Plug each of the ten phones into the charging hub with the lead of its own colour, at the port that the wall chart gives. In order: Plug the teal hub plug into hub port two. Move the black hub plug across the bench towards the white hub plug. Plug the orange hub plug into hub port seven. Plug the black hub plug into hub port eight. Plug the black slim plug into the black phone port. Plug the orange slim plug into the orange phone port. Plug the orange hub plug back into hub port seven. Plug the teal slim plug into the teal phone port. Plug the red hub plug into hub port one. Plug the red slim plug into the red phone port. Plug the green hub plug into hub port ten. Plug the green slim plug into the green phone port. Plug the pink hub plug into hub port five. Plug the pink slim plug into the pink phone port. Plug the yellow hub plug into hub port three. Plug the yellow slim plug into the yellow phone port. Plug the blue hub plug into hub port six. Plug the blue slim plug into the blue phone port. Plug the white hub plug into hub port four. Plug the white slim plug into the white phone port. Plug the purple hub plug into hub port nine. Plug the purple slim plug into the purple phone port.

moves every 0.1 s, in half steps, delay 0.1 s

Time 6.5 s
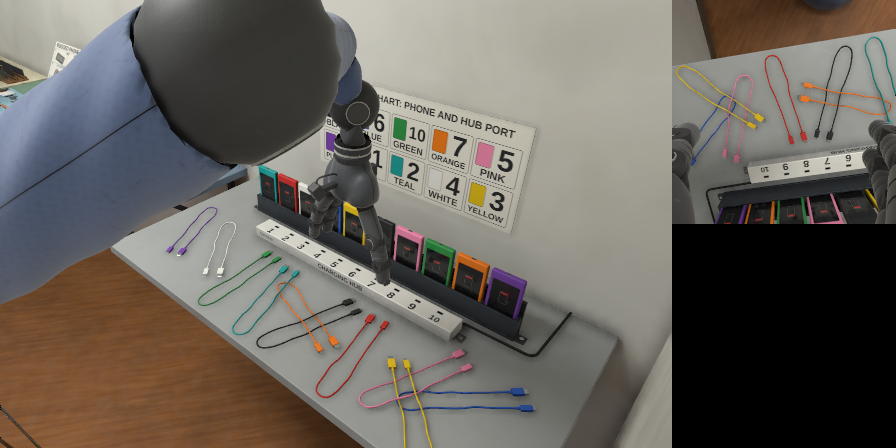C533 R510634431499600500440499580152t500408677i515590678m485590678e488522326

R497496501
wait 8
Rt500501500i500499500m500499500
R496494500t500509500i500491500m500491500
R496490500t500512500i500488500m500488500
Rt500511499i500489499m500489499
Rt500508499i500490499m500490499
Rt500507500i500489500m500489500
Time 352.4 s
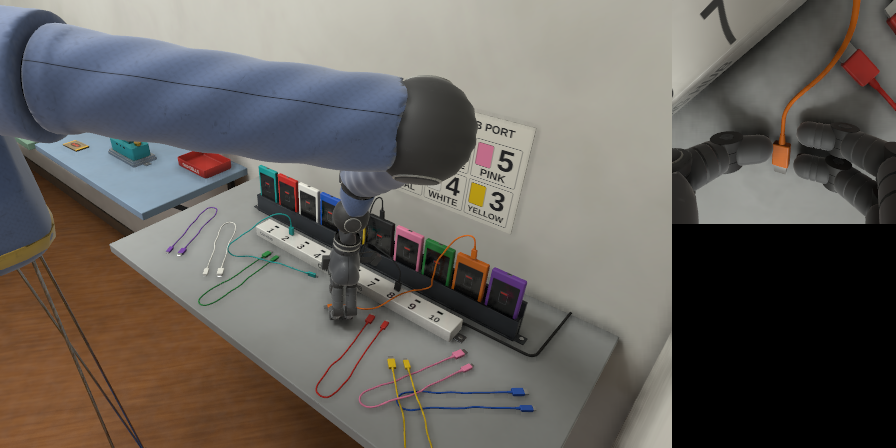C533 R505706472489599504516506401018t500479659i515520660m485519660e526556381

hold
R494474499
R492450498
R483426498
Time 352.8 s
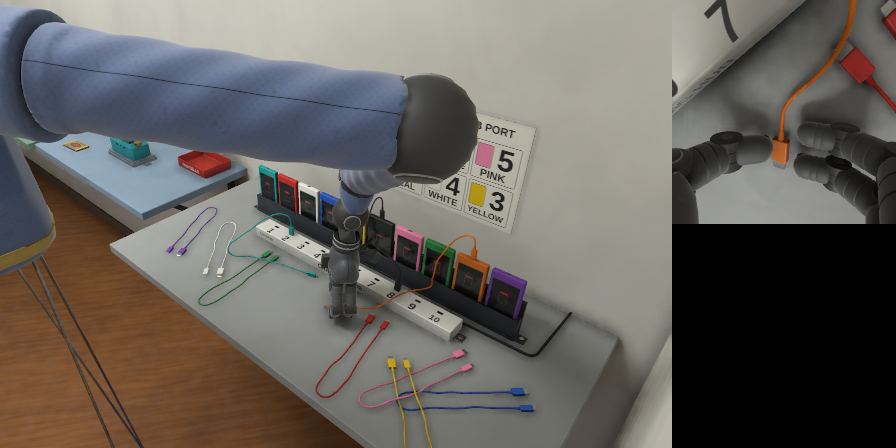C533 R504703471489599504516506402018t500479659i515520660m485520660e526555381

R473422494e502462485
R472436496
R479460497
R489482499
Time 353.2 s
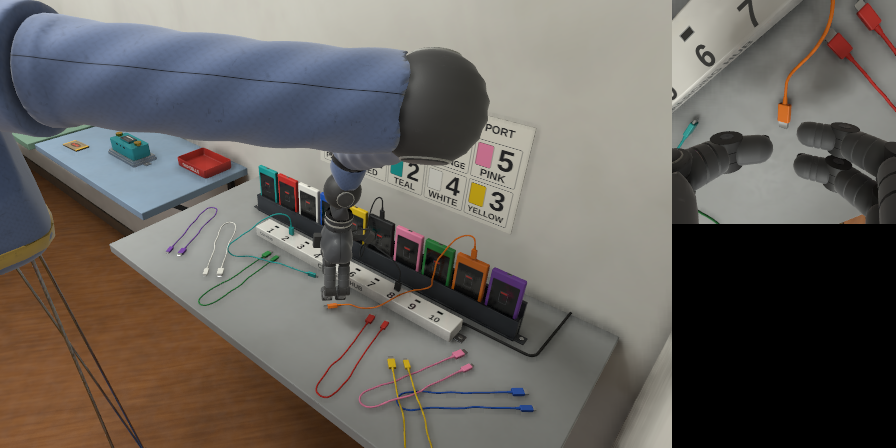C533 R500689471490599504516506402018t500479659i515520660m485520660e527547377

R494494499
hold
hold
R507512504496500495500t500496500i500503500m500504500
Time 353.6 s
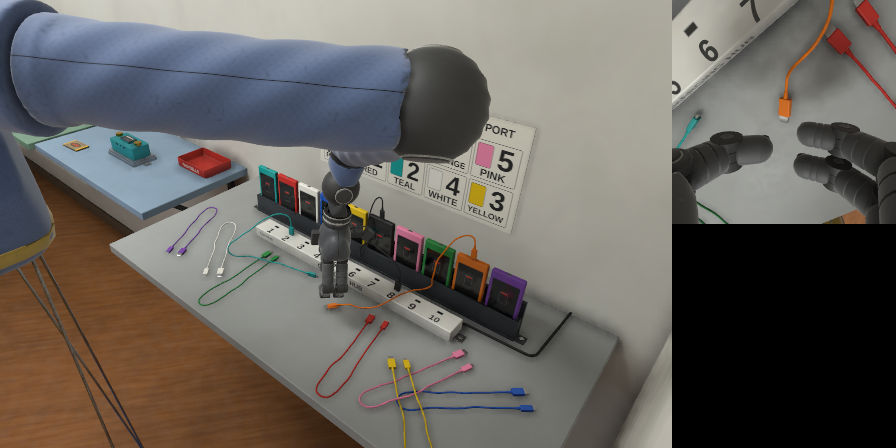C533 R499688470489599504516506401018t500479659i515520660m485520660e527546376

R514528508494500490500t500494500i500506500m500506500
R518546510493500487500
R518556510495500488500
R511546506
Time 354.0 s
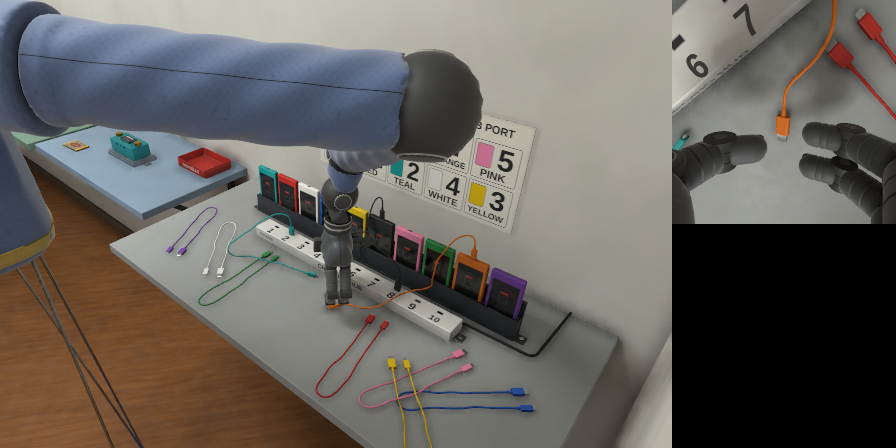C533 R503695472495600500517501401029t500474659i515525660m485525660e527549382

R502530501497500496500
R498510499
hold
hold
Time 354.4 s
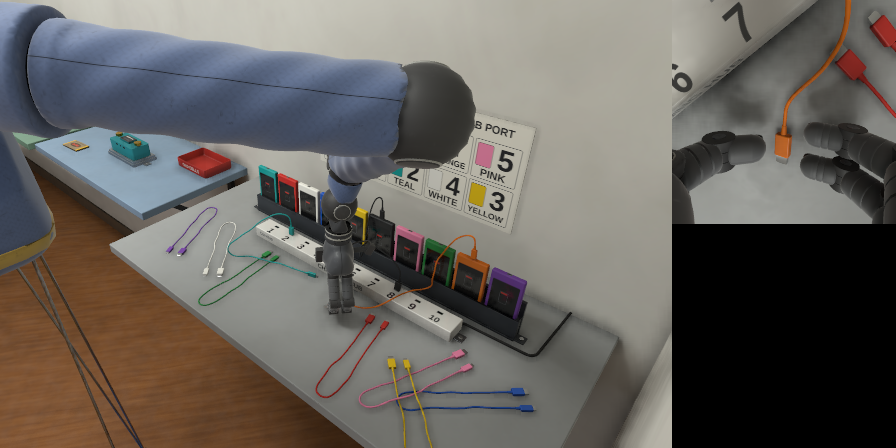C533 R504702472497600498517499401030t500473659i515526660m485525660e527553387

hold
hold
R498496504
R495496518497500494500e500496532
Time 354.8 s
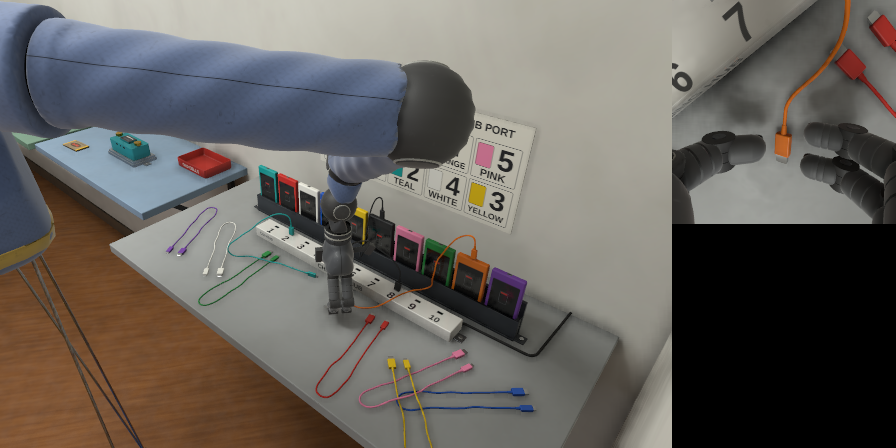C533 R504701472498600498517499401030t500473659i515526660m485525660e527553387

R492498530494500490500
R493504526494500490500
R496508511
R496510498
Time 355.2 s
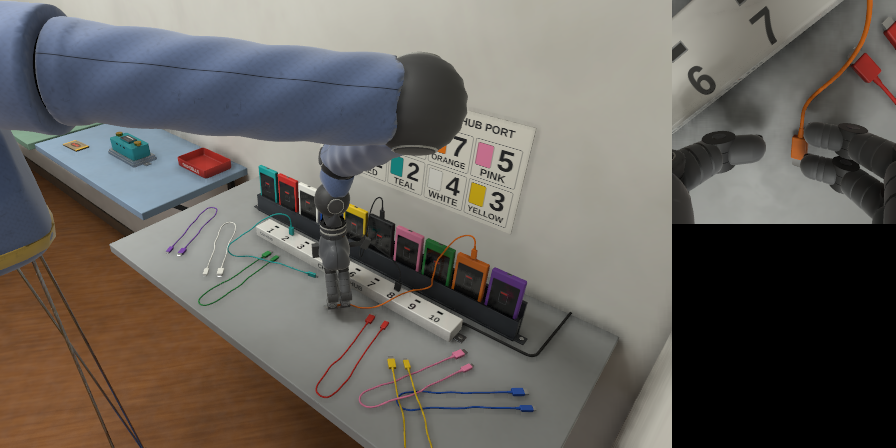C533 R503702477503600495516495401030t500473659i515526660m485525660e526553395

R499508493
R499506493
R497504496
R496504498
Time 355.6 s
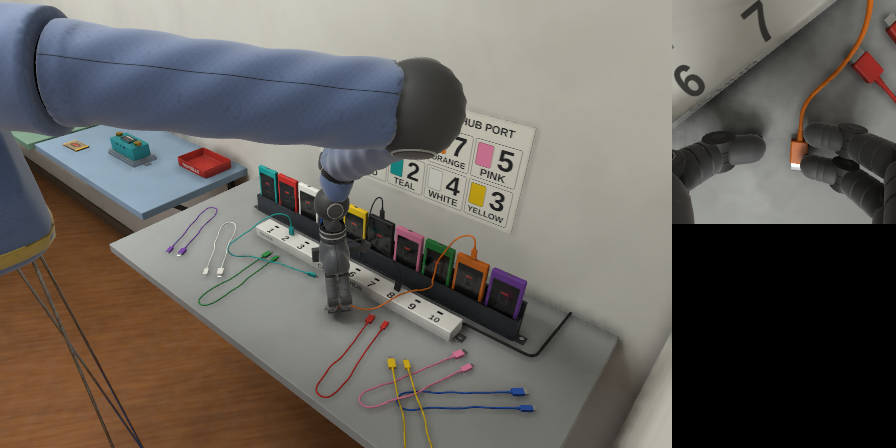C533 R504704475503600495516495401030t500473659i515526660m485525660e526554396

hold
R498500499
hold
Rm500501501
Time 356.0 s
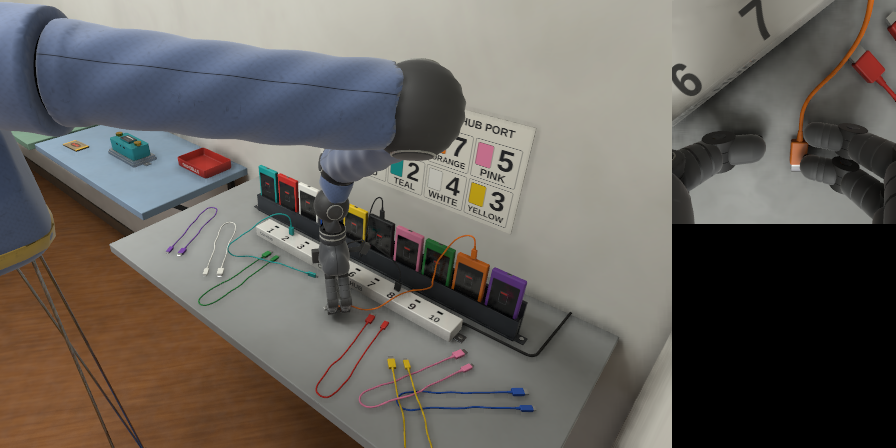C533 R504705475503600495517495402030t500473659i515526660m485525659e526555396

hold
R497500496502500501500t500506500i500496500m500497501
R502502485505500507500i500495500m500496501
R507504472510498515500i500495500m500496501
R506504473512498520500t500503500i500495500m500497501
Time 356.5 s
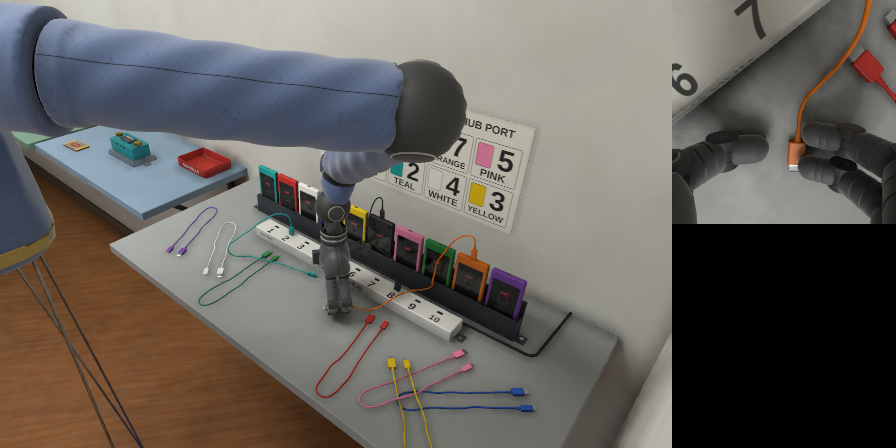C533 R504705474501600496517496401023t500477659i515523660m485522659e526555393

R502502488512498520500t500502500i500495500m500497502
Rt500502500i500495500
R498498503t500503500i500495500m500496501
R495498504t500504500i500495500m500495500
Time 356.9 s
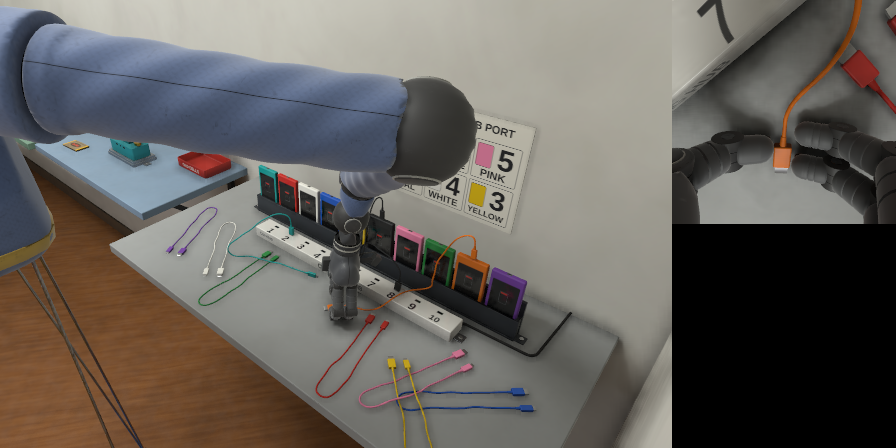C533 R505706471489599503518505402014t500480659i515517660m485517660e526556382

Rt500504500i500495500m500495500
Rt500499500i500495500m500500499
Ri500495500m500501499
Ri500495500
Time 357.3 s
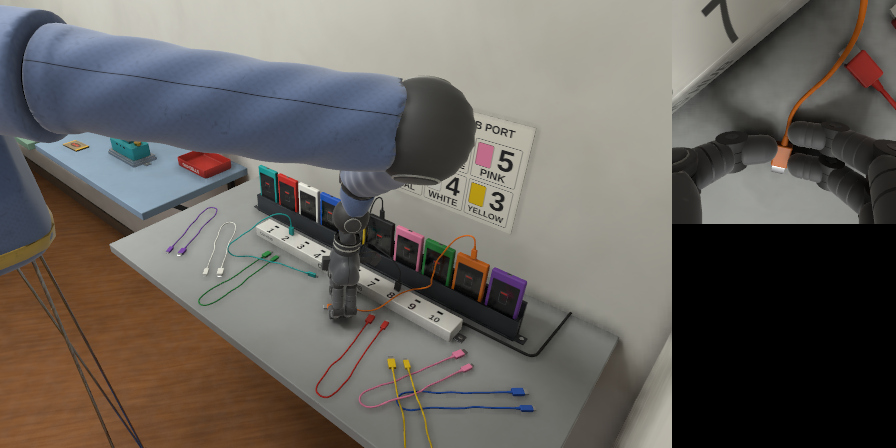C533 R504706472489599503518505402008t500483659i515512660m485514661e526556382

R497498501i500495500
Ri500495500
Ri500495500
Rt500505498i500498498m500498499
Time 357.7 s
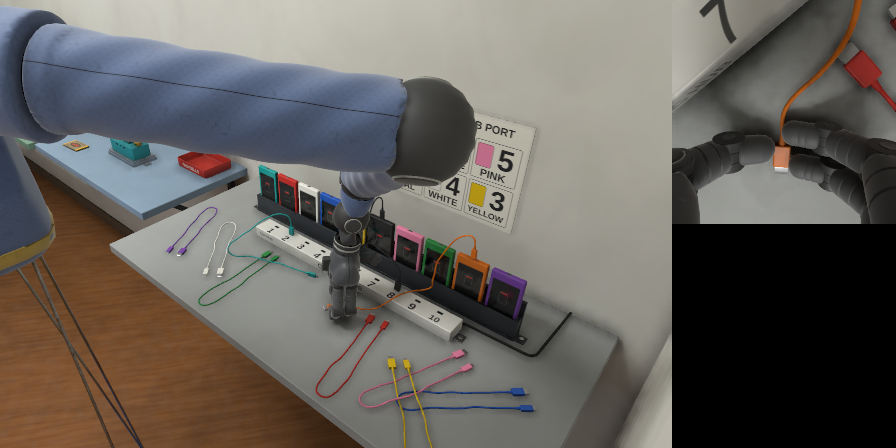C533 R505706472489599503518505402008t500481659i515507660m485515660e526556382

Rm500497499
Ri500499498
hold
hold
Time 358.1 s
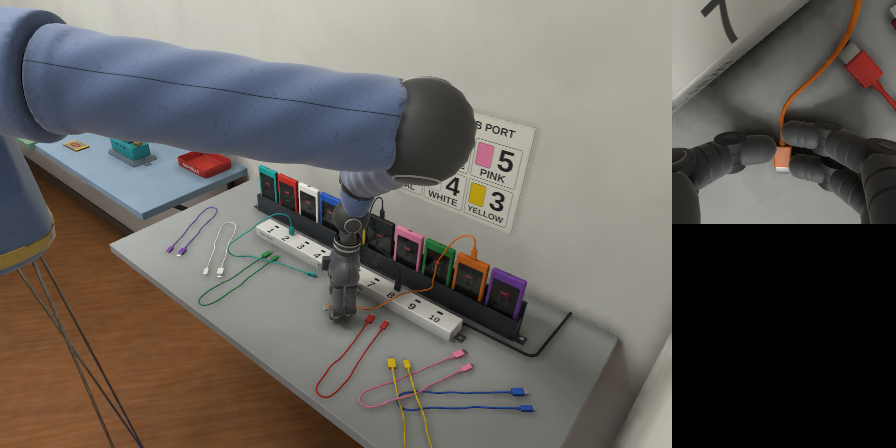C533 R505706472489599503518505402006t500482659i515507660m485515660e526556382

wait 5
R497496501
hold
R497492501
Rt500504499
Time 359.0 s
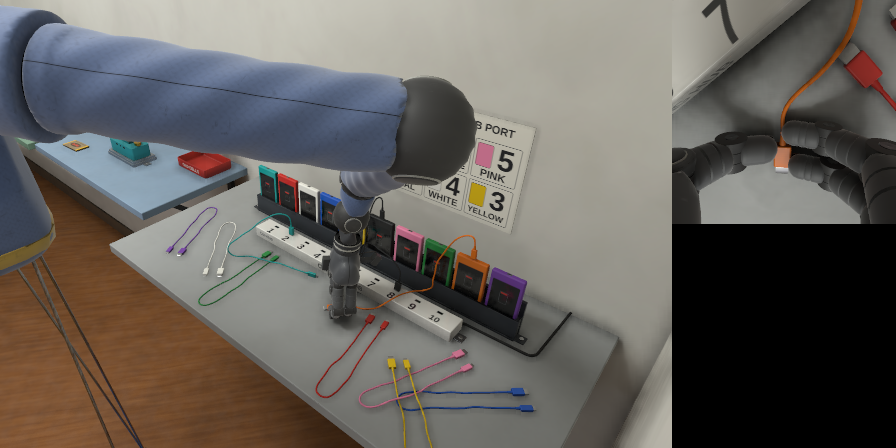C533 R505706472489599503518505402006t500483658i515507661m485515660e526556382

R497494501
Rt500505498i500496498m500496499
Ri500495497
Rt500506497m500495498
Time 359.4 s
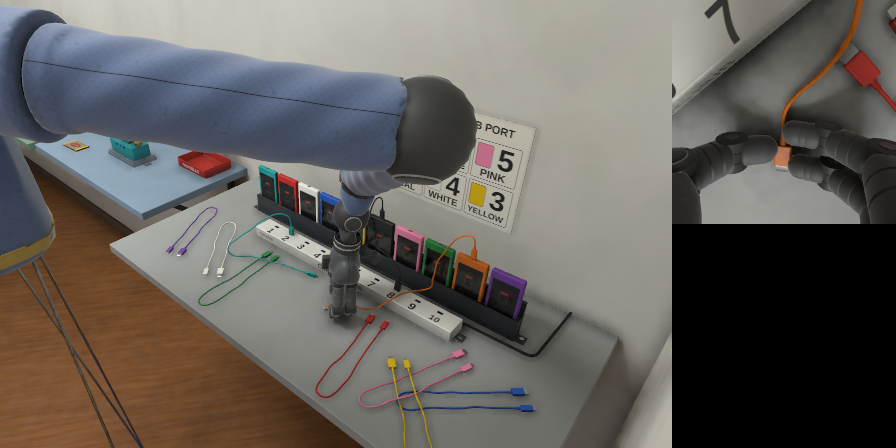C533 R505705472489599503518505402005t500483659i515508661m485515660e526556382

Ri500494497
hold
Rt500507496i500493496m500494497
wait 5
R497480501t500508496i500492496m500493497
R497460501503500499500
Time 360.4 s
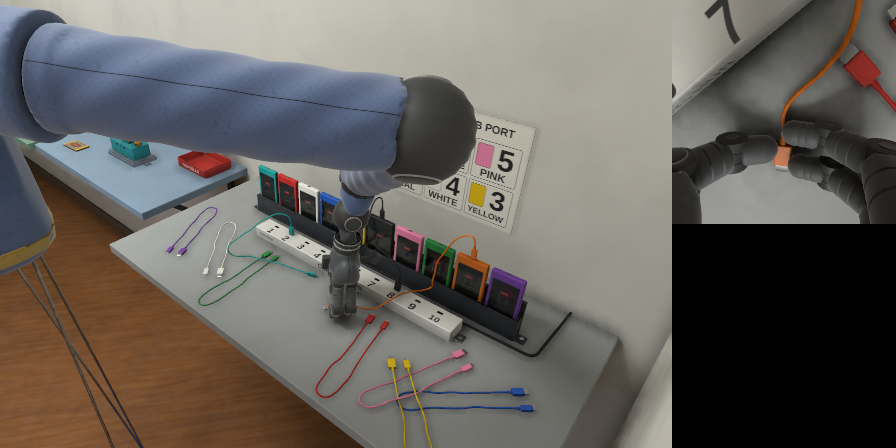C533 R505705472489599503518505402005t500483659i515507661m485514660e526556382

R503434506509500496500e502464460
R510422508519504490500e498460433
R510434510531524485500e490484398
R508460507538548485500t500510495i500492495m500492496
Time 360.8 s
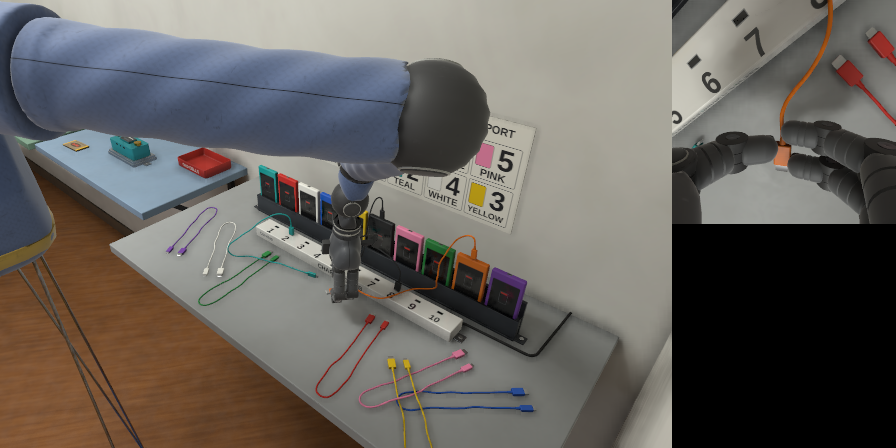C533 R506692473494599513516514402005t500483659i515507661m485514660e526549374

R507478504542566491500t500511494i500491494m500491496
R507486504544574499500t500512494i500490494
R507492504544578506500t500512493m500490495e470536401
R504494505546578512500
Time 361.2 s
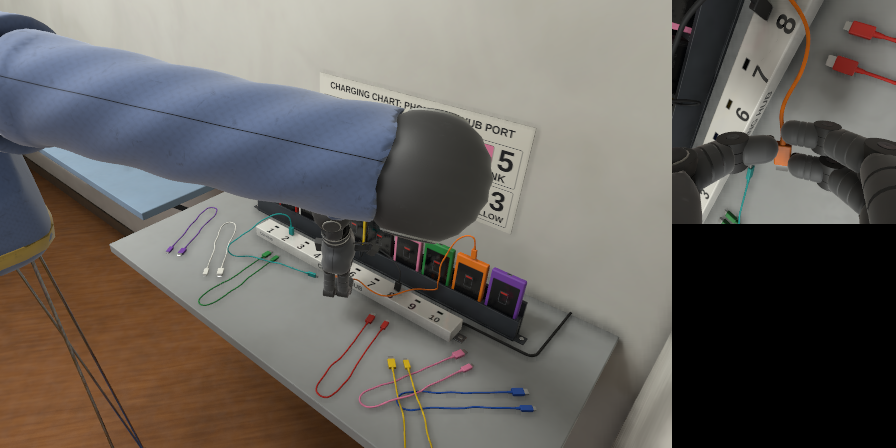C533 R509687476511591539472541413004t500484659i515507661m485515661e522554351

R503494504549578518500t500512493i500489493m500489495
R504496502551576524500
R504496500553574527500
R505498503555570533500e473542453
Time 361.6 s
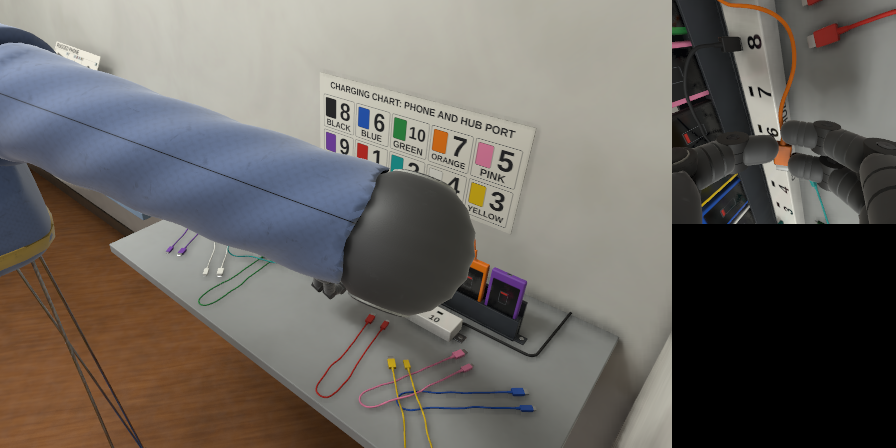C533 R510686477526578557427555458004t500484659i515506661m485515661e516561336

R506498501558568536500
R504498505560564540500
R504500502563562544500e481550485
R505500503563560546500
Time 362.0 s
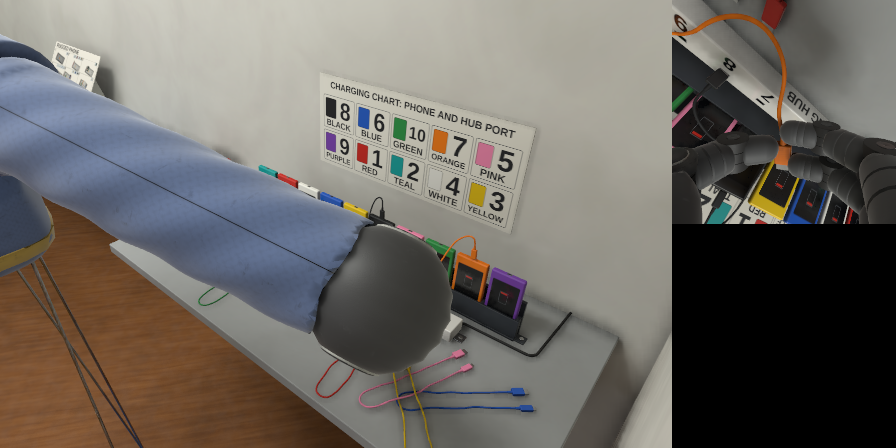C533 R513685478538562569408536518004t500484659i515506661m485514661e511570329

R505500503566556550500
R504500505567550553500
R504500505566548555500e485556510
R506500506567544557500
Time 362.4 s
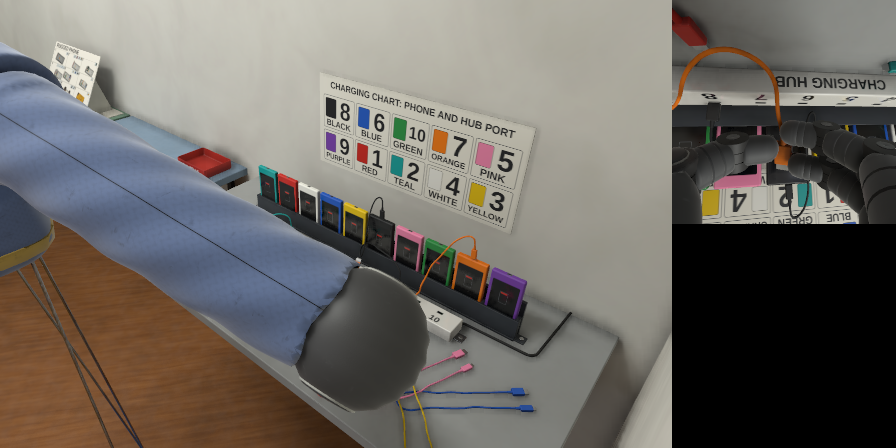C533 R515684479547545577420484558004t500484659i515506661m485514661e508581328

R503500506568540558500
R504500505569538561500e483556514
R504498505568534563500
R508498507568532563500
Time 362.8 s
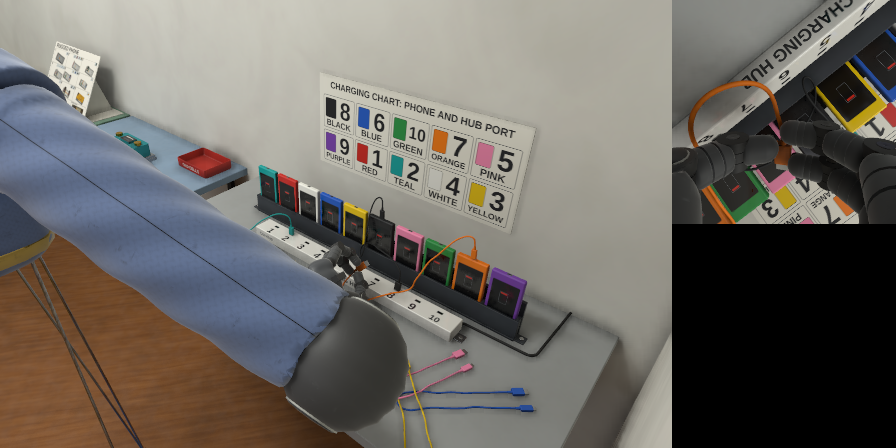C533 R517684480553529580458428554004t500484659i515506661m485514661e505592331

R506500506569528566500e482550513
R505498507568524567500e483544514
R508496507569522570500e485536510
R508494507568520572500e484534507
